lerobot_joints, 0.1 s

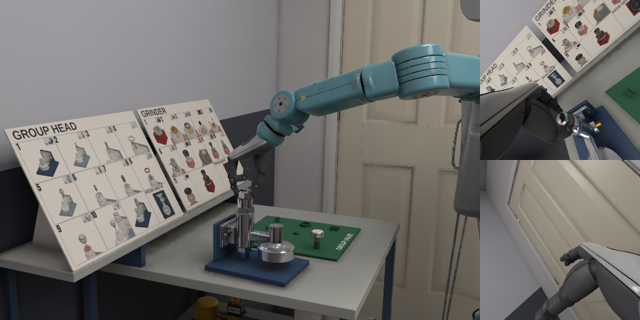R joints -45 14 57 144 60 -8 65, 311 -464 362, 94 33 -1, 32 -89 32, 96, tips 15 -12 123, 21 106 124, 4 106 125. L joints 4 96 -16 91 76 -39 31, 451 597 182, -1 0 -100, -94 -35 1, 13, tips 15 -28 124, 15 -68 125, 7 -44 67. Torso joints 340. Base. Camera -304 1555 485, 62 -76 -19, -78 -63 1
{"right_j1.pos": -44.8, "right_j2.pos": 14.2, "right_j3.pos": 56.8, "right_j4.pos": 143.6, "right_j5.pos": 60.1, "right_j6.pos": -8.3, "right_j7.pos": 65.1, "right_grip.pos": 100, "right_thumb_x.pos": 15.0, "right_thumb_y.pos": -12.0, "right_thumb_z.pos": 123.1, "right_index_x.pos": 21.2, "right_index_y.pos": 105.6, "right_index_z.pos": 124.3, "right_middle_x.pos": 4.0, "right_middle_y.pos": 106.3, "right_middle_z.pos": 125.3, "left_j1.pos": 4.2, "left_j2.pos": 95.7, "left_j3.pos": -16.1, "left_j4.pos": 90.9, "left_j5.pos": 76.4, "left_j6.pos": -39.2, "left_j7.pos": 31.3, "left_grip.pos": 13, "left_thumb_x.pos": 15.4, "left_thumb_y.pos": -28.0, "left_thumb_z.pos": 123.9, "left_index_x.pos": 14.8, "left_index_y.pos": -67.8, "left_index_z.pos": 124.9, "left_middle_x.pos": 6.9, "left_middle_y.pos": -43.5, "left_middle_z.pos": 67.2, "t1.pos": 339.7, "forward.pos": 0.0, "left.pos": 0.0, "turn_left.pos": 0.0}

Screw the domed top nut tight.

{"right_j1.pos": -44.7, "right_j2.pos": 14.2, "right_j3.pos": 56.8, "right_j4.pos": 143.7, "right_j5.pos": 60.0, "right_j6.pos": -8.4, "right_j7.pos": 65.1, "right_grip.pos": 100, "right_thumb_x.pos": 15.0, "right_thumb_y.pos": -12.0, "right_thumb_z.pos": 123.1, "right_index_x.pos": 21.2, "right_index_y.pos": 105.6, "right_index_z.pos": 124.3, "right_middle_x.pos": 4.0, "right_middle_y.pos": 106.3, "right_middle_z.pos": 125.3, "left_j1.pos": 8.1, "left_j2.pos": 92.8, "left_j3.pos": -17.3, "left_j4.pos": 83.4, "left_j5.pos": 98.5, "left_j6.pos": -38.9, "left_j7.pos": -6.2, "left_grip.pos": 0, "left_thumb_x.pos": 15.6, "left_thumb_y.pos": -36.4, "left_thumb_z.pos": 121.9, "left_index_x.pos": 16.9, "left_index_y.pos": -57.7, "left_index_z.pos": 122.9, "left_middle_x.pos": 6.9, "left_middle_y.pos": -43.5, "left_middle_z.pos": 64.9, "t1.pos": 339.6, "forward.pos": 0.0, "left.pos": 0.1, "turn_left.pos": 0.0}
